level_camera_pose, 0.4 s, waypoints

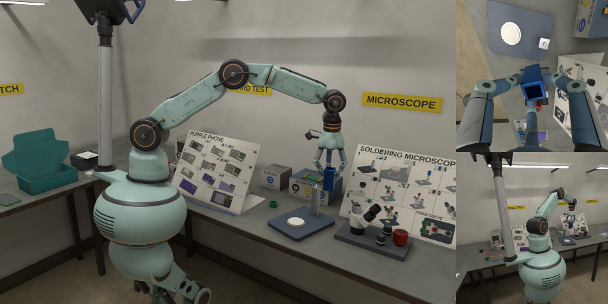R 356 460 1182, 1 100 -1, 96 0 30, 38, tips 0 -27 147, 23 13 146, -24 13 146. Base. Camera 686, 0 31 95, 100 1 0
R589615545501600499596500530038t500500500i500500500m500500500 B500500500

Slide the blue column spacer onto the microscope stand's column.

R584610554501600500600499504023t500515494i486489493m514488493 B500499500
